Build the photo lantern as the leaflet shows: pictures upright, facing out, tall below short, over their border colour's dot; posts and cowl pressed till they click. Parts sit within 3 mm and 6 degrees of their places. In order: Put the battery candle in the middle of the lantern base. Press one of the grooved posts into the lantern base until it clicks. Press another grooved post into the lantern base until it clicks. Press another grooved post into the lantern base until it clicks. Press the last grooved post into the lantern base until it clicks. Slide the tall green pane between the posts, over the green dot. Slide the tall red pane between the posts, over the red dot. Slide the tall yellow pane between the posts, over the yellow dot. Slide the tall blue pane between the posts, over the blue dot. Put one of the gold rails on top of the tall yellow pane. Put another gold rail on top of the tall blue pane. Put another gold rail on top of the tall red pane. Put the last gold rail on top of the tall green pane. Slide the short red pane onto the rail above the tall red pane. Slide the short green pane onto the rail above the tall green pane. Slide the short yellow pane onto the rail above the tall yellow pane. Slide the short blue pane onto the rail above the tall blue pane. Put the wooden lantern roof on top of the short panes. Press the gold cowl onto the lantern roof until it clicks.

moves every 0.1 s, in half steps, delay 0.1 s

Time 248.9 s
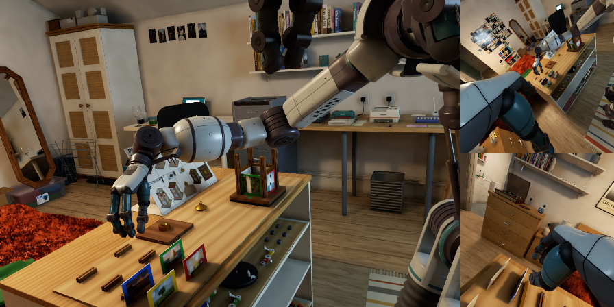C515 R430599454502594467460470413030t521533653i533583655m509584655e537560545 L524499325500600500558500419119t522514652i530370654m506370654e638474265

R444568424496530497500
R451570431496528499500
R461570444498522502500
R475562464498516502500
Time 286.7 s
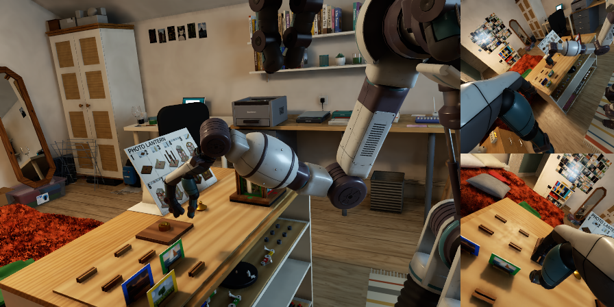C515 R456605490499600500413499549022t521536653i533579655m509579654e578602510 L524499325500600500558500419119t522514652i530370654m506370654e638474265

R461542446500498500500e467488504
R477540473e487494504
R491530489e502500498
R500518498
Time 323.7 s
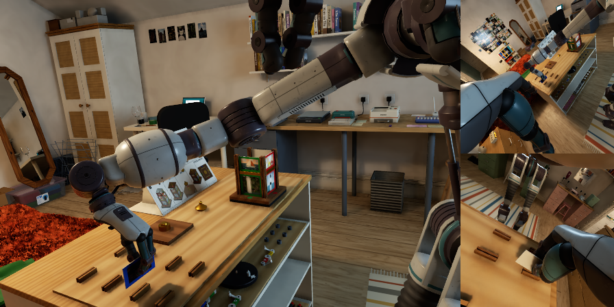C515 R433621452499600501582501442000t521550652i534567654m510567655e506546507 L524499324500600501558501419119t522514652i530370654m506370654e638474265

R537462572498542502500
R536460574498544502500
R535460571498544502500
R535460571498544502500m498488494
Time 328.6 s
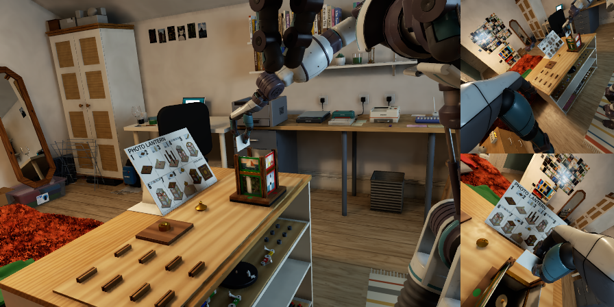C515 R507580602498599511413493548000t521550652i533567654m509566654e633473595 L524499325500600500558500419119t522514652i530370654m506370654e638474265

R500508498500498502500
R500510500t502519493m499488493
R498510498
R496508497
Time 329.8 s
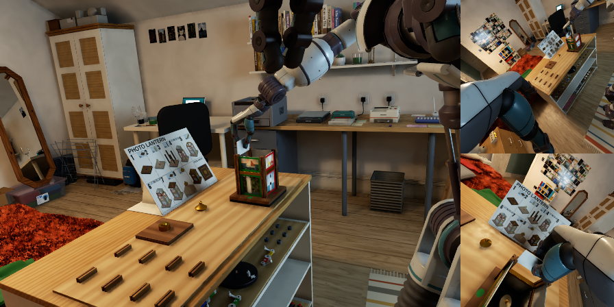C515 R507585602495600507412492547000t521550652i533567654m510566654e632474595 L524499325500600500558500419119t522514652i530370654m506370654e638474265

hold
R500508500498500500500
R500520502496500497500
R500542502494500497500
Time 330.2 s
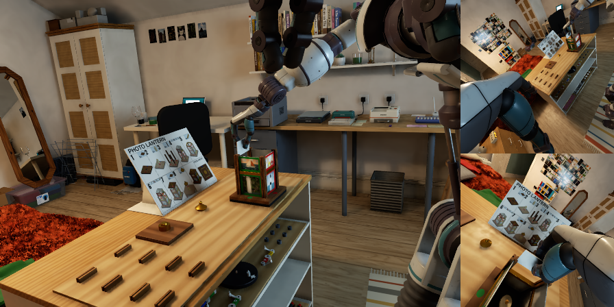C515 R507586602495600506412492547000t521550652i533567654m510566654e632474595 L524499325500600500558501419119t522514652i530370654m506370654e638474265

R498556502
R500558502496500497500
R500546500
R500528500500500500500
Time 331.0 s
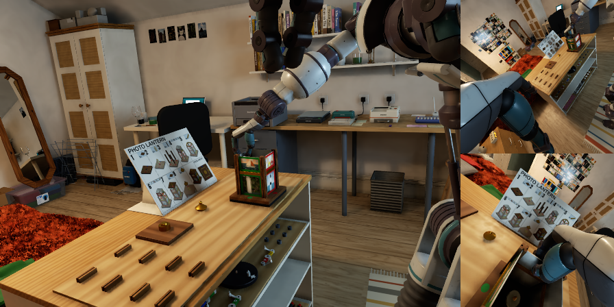C515 R507599602496600504412495547000t521550652i533567654m510566654e628482597 L524499325500600500558501419119t522514652i530370654m506370654e638474265

hold
R500498500t501510497i499496499m499493497
Rt500501500i500499500m500499500
Rt500499500i500501500m500501500
hold
Rt500500499i500501499m500501499
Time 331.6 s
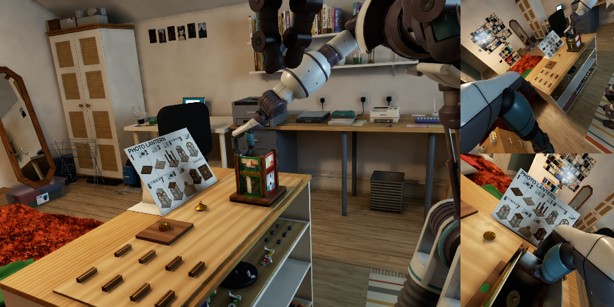C515 R507599602496600504412495547000t522548653i534569655m510568655e628482597 L524499325500600500558500419119t522514652i530370654m506370654e638474265

Rt500499500i500501500
Rt500495500i500505500m500505500
R500496500t500490500i500509500m500510500
R500488500t500488500i500511500m499512500
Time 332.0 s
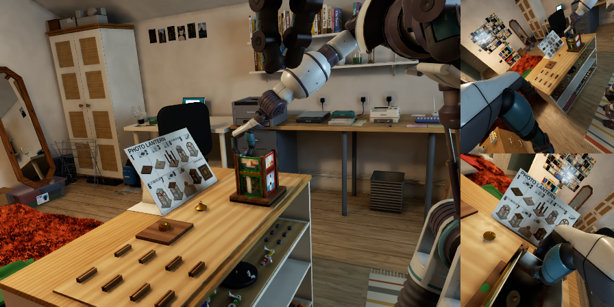C515 R507599602496600504412495547006t521545653i534572654m510571654e628482597 L524499325500600500558500419119t522514652i530370654m506370654e638474265

R500478500t500488500i500512500m499512500
R500460498t500489501i500511501m499511501
R500442500t500489500i500511500m500511500
R500430500t500489500i500511500m500510500
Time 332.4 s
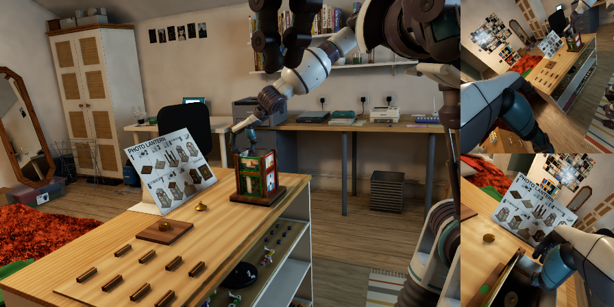C515 R507593602496600504412495547036t521530653i534587655m509587654e629479596 L524499325500600500558500419119t522514652i530370654m506370654e638474265

R498428498t500492500m500508500
R489436488500496500500t500495500
R475448476500490500500
R454468455498482498500
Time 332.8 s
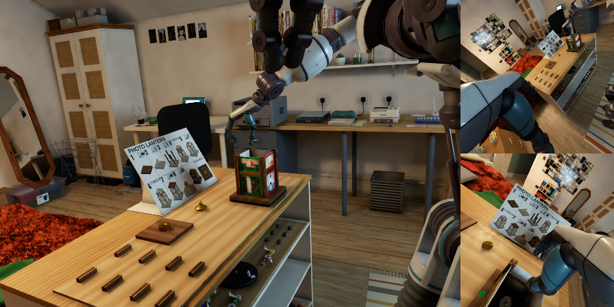C515 R506579601496600504411494546055t521520653i534596654m509596654e633472595 L524499325500600500558500419119t522514652i530370654m506370654e638474265

R436484439498478498500
R421496427498474498500
R416498422500470498500
R414500422500468498500
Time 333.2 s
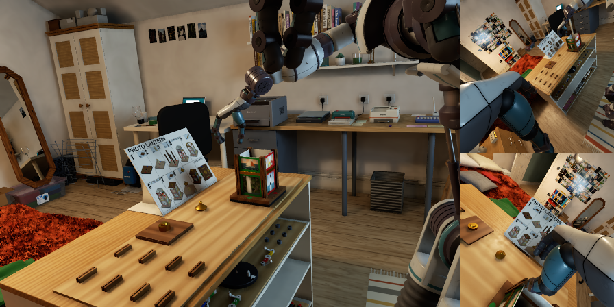C515 R493576588497600503405496531056t521520653i534596654m509596654e627479597 L524499325500600500558500419119t522514652i530370654m506370654e638474265

R416502422498470500500
R418510422498470500500
R421520425498470500500e428596494
R425538427500470500500e423590490
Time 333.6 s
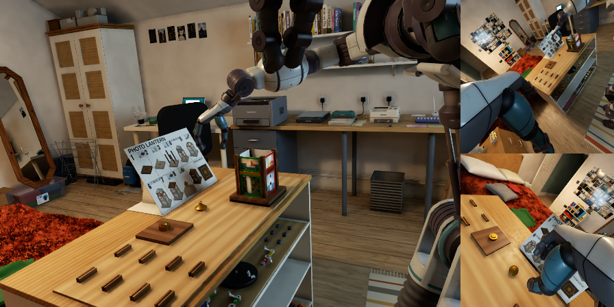C515 R476577572497600502400497509056t521520653i534596654m509596654e615500598 L524499325500600500558500419119t522514652i530370654m506370654e638474265

R427550432500470500500
R430562432500470498500
R430558436500470500500
R432564434498470500500
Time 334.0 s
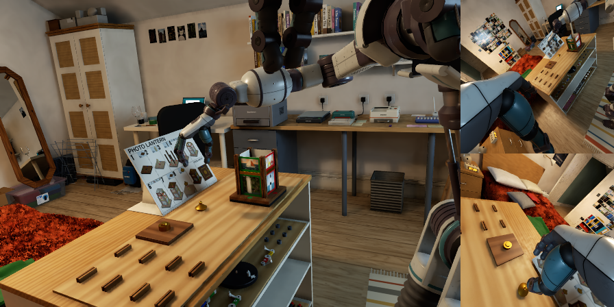C515 R461587558498600501401498488056t521520653i534596654m509596654e599519595 L524499325500600500558500419119t522514652i530370654m506370654e638474265

R432566432498470500500
R430564432500470500500
R430562434500470500500
R432564436500472498500
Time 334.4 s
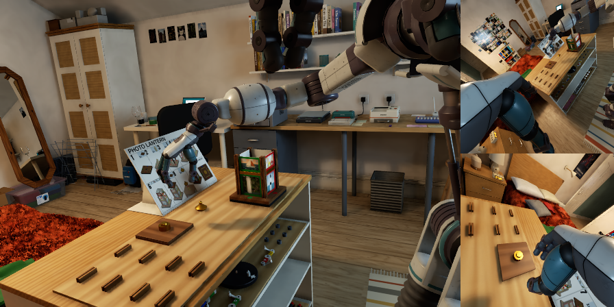C515 R447600544499600500406499467056t521520653i534596654m509596654e583534588 L524499325500600500558500419119t522514652i530370654m506370654e638474265

R436564439500474500500
R446564448500478500500
R461562462500482500500
R479548479500490500500e469518474
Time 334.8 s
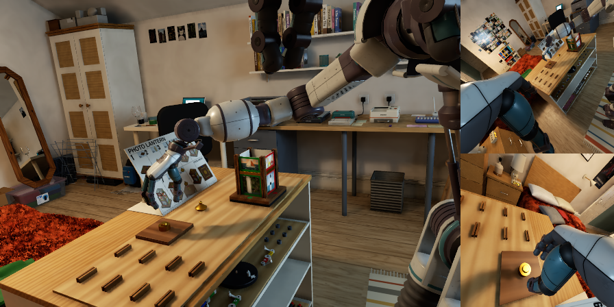C515 R435613533500600500413500451056t521520653i534596654m509596654e567545577 L524499325500600500558500419119t522514652i530370654m506370654e638474265

R493536491
R498516500
hold
hold
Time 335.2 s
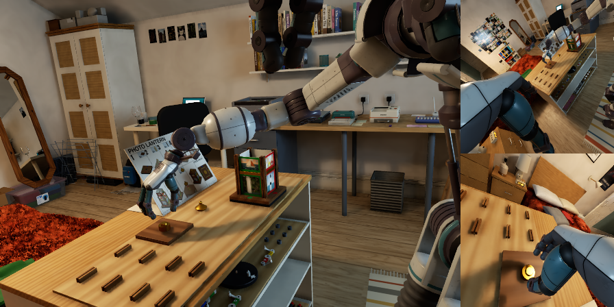C515 R433620531500600500414500448056t521520653i534596654m509596654e562548573 L524499325500600500558500419119t522514652i530370654m506370654e638474265

hold
R500506500
R500516500500498500500
R500530500
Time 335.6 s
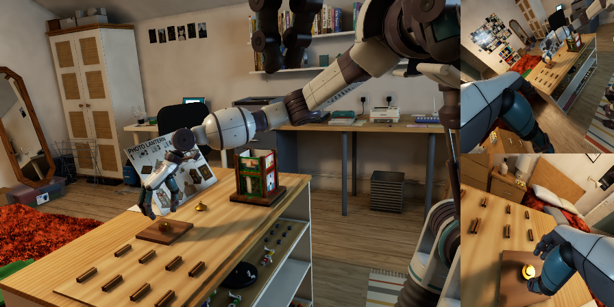C515 R433620531500600500414500448056t521520653i534596654m509596654e562548573 L524499325500600500558500419119t522514652i530370654m506370654e638474265

R500540500
R500544500
R500542500500500502500
R500530500
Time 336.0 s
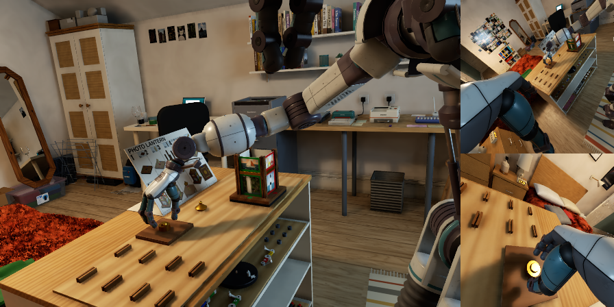C515 R433628531500600499415500448056t521520653i534596654m509596654e562551571 L524499325500600500558500419119t522514652i530370654m506370654e638474265

R500520500
R498508500
hold
hold
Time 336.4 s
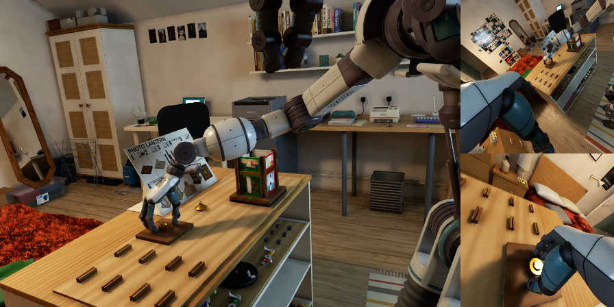C515 R433632531499600499415499448056t521520653i534596654m509596654e562553570 L524499325500600500558500419119t522514652i530370654m506370654e638474265

hold
Rt500505500i500497500m500497500
Rt500506500i500495500m500495500
Rt500506500m500495500
Rt500504500i500496500m500495500
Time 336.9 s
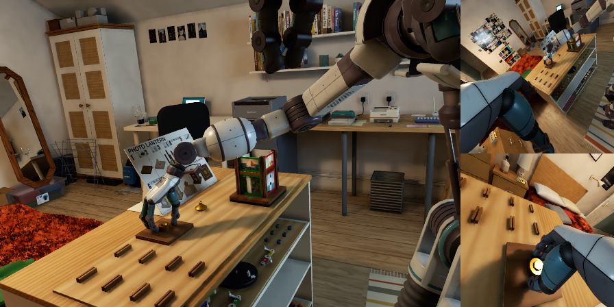C515 R433632531499600499415499448047t521525653i534592654m509593654e562553570 L524499325500600500558500419119t522514652i530370654m506370654e638474265

Rt500503500i500496500m500495500
Rt500503500i500496500m500495500
Rt500503500i500496500m500495500
Rt500504500i500496500m500495500
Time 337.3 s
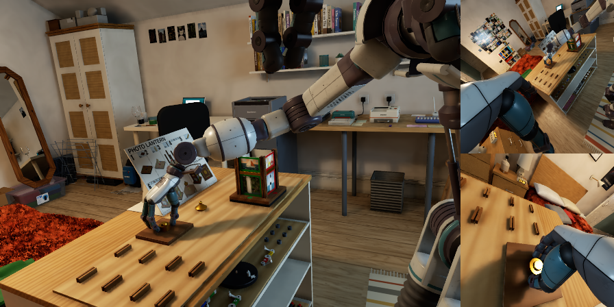C515 R433632531499600499415499448038t521528653i534588654m509586654e562553570 L524499325500600500558500419119t522514652i530370654m506370654e638474265

Rt500499500i500496500m500495500
Ri500496500m501500500
Rt500506499i500499500m500498499
Rt502521495i499494498m499492497
Rt503532491i498488497m499486495
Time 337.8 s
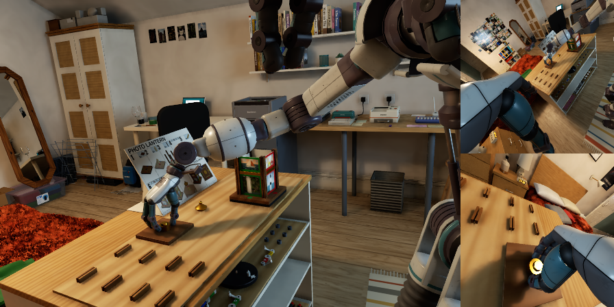C515 R433632531499600499415499448035t521528653i534584655m509583654e562553570 L524499325500600500558500419119t522514652i530370654m506370654e638474265

Rt502524494i499489497m499488496
R500496500t502524494i499488497m500488496
R500492500
R500482500t502525493i498487497m500488496
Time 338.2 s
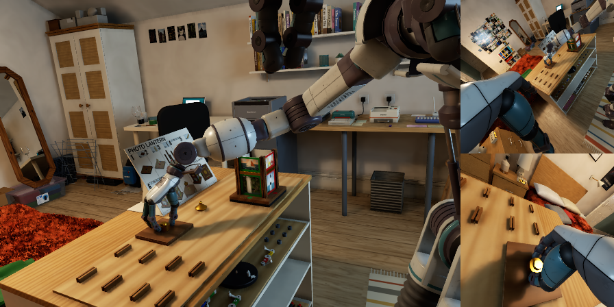C515 R433632531499600499415499448030t522532653i534584654m508582654e562553570 L524499325500600500558500419119t522514652i530370654m506370654e638474265

R500470500
R500466500t502526492i497486496m499487495
R502470500t502528491m499486494
R502480500t503531490i497483495m500485494
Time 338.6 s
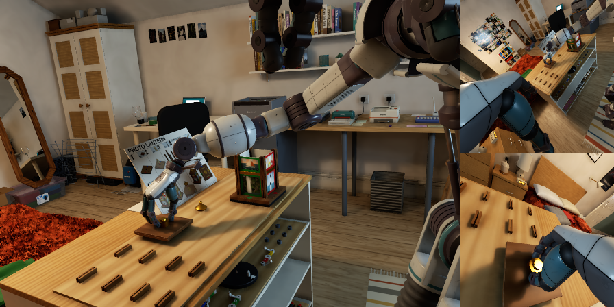C515 R433627531499600499415499448030t522532653i534584655m509582654e562551571 L524499325500600500558501419119t522514652i530370654m506370654e638474265

Rt503532489m500484494
hold
hold
hold
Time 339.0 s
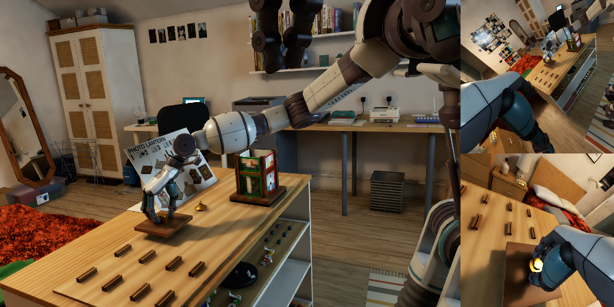C515 R433624531499600499415499448029t522533653i534584654m508582654e563550572 L524499325500600500558500419119t522514652i530370654m506370654e638474265

R500498500
R502496502
R505492505500496500500
R513488510500492500500
R526474520500484500500
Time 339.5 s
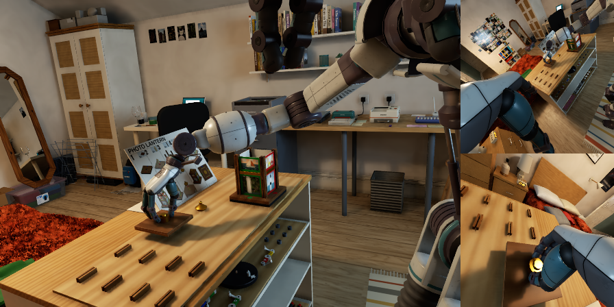C515 R433623532499600499416499446029t522533653i534584654m508582654e563550572 L524499325500600500558500419119t522514652i530370654m506370654e638474265

R542460530500478500500
R555442542498470500500
R566436549498464498500
R569430554498460498500e539452540
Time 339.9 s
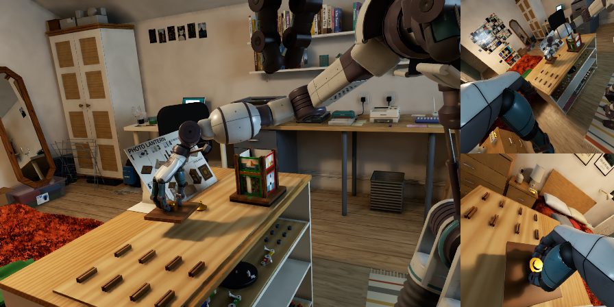C515 R442615538499600499426498433029t522533653i534584654m508582654e568545578 L524499325500600500558501419119t522514652i530370654m506370654e638474265

R569432554498460498500e537452537
R568430552498460498500
R568430552498460498500
R569428554498460498500
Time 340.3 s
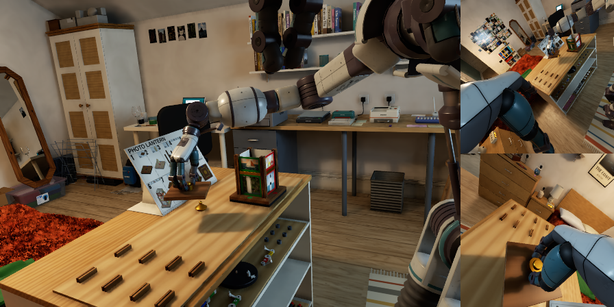C515 R456601549499600499447499415029t522533653i534584654m508582654e577536585 L524499325500600500558501419119t522514652i530370654m506370654e638474265

R569428554498460498500
R570430552499458496500t502532489i498482495m500485494
R568432552501458496500
R569438554500460498500
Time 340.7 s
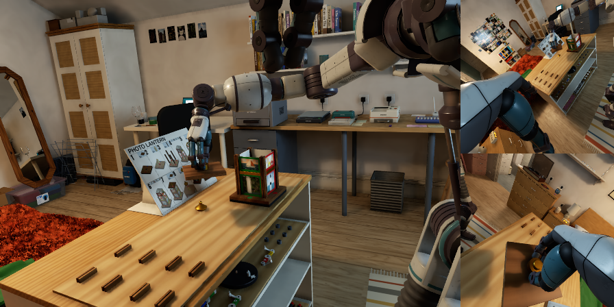C515 R470587559499600499473498404029t522533653i534584655m508582654e584528590 L524499325500600500558501419119t522514652i530370654m506370654e638474265

R573446556498460498500
R579462559499460496500
R582478564501460496500e530464514
R586492566501460496500
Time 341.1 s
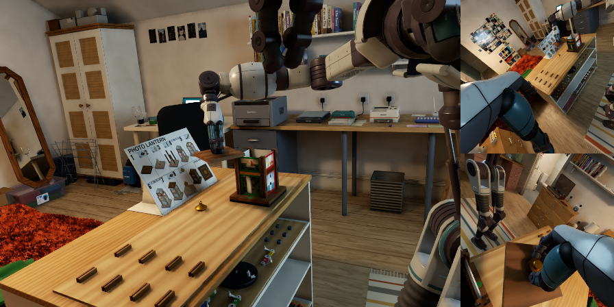C515 R485577571499600498501498400029t522533653i534584655m509582654e590521593 L524499325500600500558501419119t522514652i530370654m506370654e638474265

R588498568500460498500
R590500567500460498500
R590500569500460498500
R584500566501462496500
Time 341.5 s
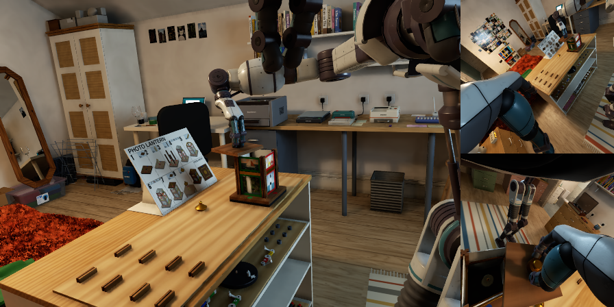C515 R503577584499600498528499404029t522533653i534584655m509582654e598514596 L524499325500600500558501419119t522514652i530370654m506370654e638474265

R579506559501464496500
R560512546500472498500
R542520532500482498500
R522520517500490498500
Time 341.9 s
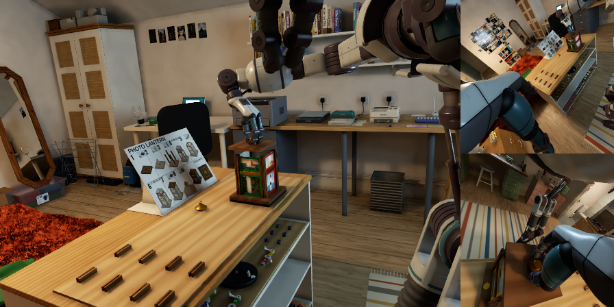C515 R517579595500600498549498413029t521533653i534584655m509582654e605509597 L524499325500600500558501419119t522514652i530370654m506370654e638474265

R509516507
R502510500
R500504498502500498500
hold
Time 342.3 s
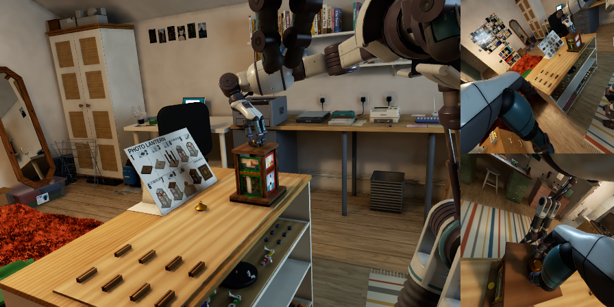C515 R518582596500600498551498414029t521533653i534584655m509582654e606509597 L524499325500600500558500419119t522514652i530370654m506370654e638474265

hold
hold
R500502500498502500500
R500502498498504500500
R500502498
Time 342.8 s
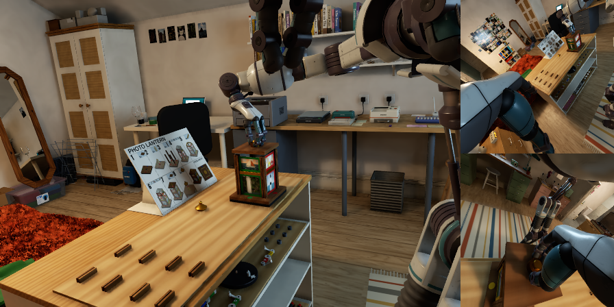C515 R518582596501600498551498414029t521533653i534584655m509582654e606509597 L524499325500600500558500419119t522514652i530370654m506370654e638474265

R498502498498504500500
hold
R500500498
hold
